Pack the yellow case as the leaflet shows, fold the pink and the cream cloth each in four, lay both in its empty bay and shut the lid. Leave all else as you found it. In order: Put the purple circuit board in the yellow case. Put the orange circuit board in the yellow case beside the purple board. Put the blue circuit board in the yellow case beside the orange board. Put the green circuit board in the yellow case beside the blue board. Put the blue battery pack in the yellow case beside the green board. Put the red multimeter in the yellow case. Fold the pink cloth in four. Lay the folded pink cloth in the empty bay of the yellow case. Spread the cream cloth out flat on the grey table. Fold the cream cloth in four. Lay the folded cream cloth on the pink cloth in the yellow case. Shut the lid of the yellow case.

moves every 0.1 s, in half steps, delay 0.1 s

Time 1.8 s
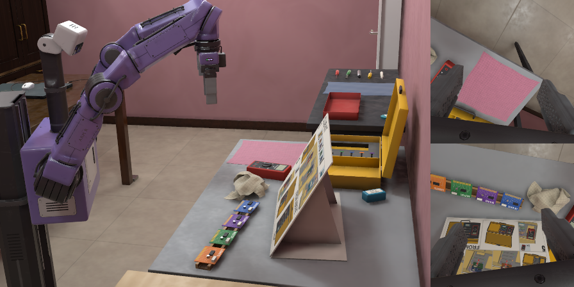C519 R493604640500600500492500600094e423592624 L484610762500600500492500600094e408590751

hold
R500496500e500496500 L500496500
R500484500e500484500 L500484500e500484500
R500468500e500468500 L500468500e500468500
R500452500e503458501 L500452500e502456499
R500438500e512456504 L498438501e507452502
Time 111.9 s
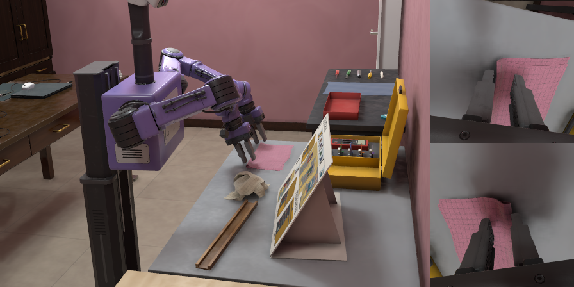C519 R523688740535593490410536525025e500606667 L537688792535593490590464475024e449613839

R491446467514498529540e516496423 L494456500510514528500
R493446441519498525540e516496393 L501462497510526522500
R497448417523498518528e510494361 L507472496509536514500
R499450397525498512500e497494344 L513480495507542508500
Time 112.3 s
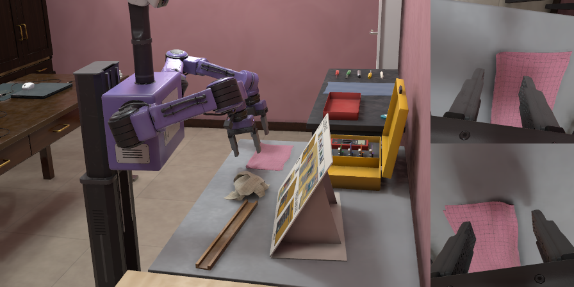C519 R522679734520598499406520526086e503605655 L537681792520598493591479465046e455614840

R502450387526498508500e483502333 L513484495506544504500
R500450384528498507500e468512331 L515486495505546502500
R500450384528498507500e452520335 L515486495505546502500
R500450384525498506500e438526344 L518486496508546504500
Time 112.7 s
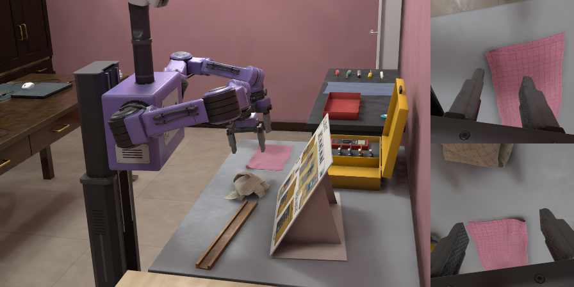C519 R522670715515598516404510527091e501605627 L539678791515599492579483441046e459617840

R501452386525498506500 L518484496508546504500
R502454389523498507500 L516484497507546502500
R503462410521498506500 L516486497505546502500
R501472434514498504500 L516486497506546504500
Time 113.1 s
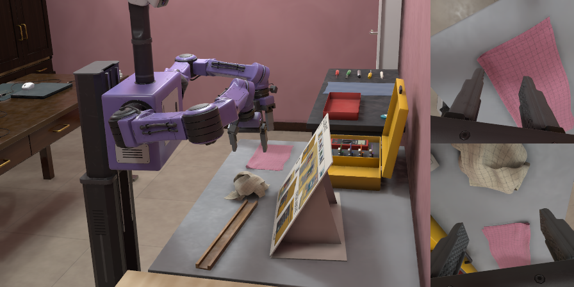C519 R522661695512594531404503527091e488610602 L542675791511599493560488421046e465619840

R500486464 L516486497506546504500
R499494485503500501500 L516486499506546504500
L516486499505546502500
L516486499505546502500
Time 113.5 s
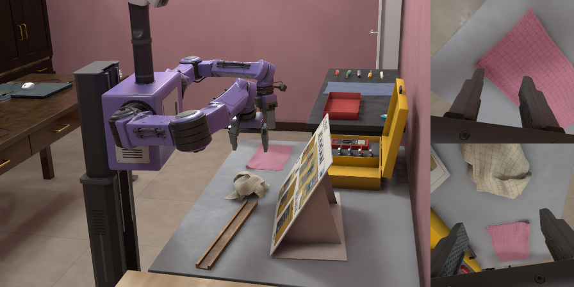C519 R522659689510593536404500527091e481611593 L545673790506600494536492407046e470622839

L516484497505544502500
L516484497505544502500
L516486497508546504500
L518486496508546504500
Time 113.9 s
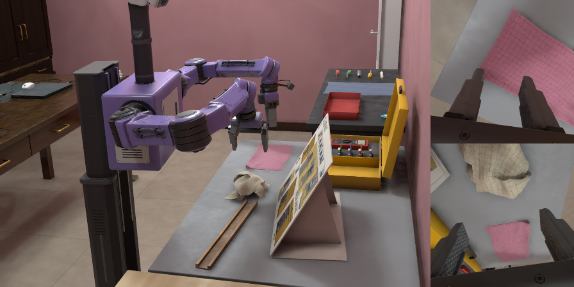C519 R522659689510593536404500527091e481611593 L548670790503600495509495401046e475624838

L518486496507546502500
L516486497505542502500
L512488498505534502500
L508492499503526503500
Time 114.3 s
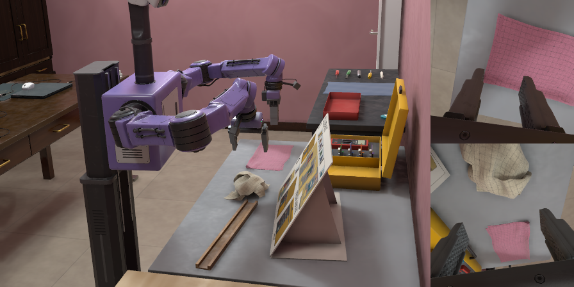C519 R522659689510593536404500527091e481611593 L551668789501600499482499402046e480625836

L504496501
hold
hold
hold
L500512500
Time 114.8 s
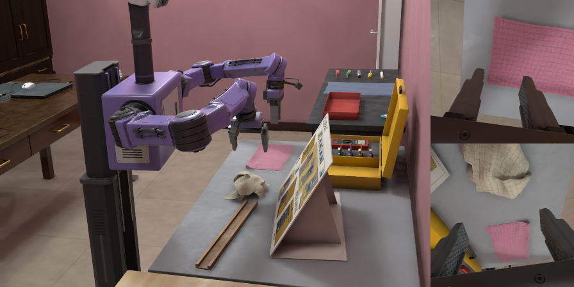C519 R522659689510593536404500527091e481611593 L551667789500600500474500403046e483626835

L501530502
L499560504500502500500
L500584506
L500594506
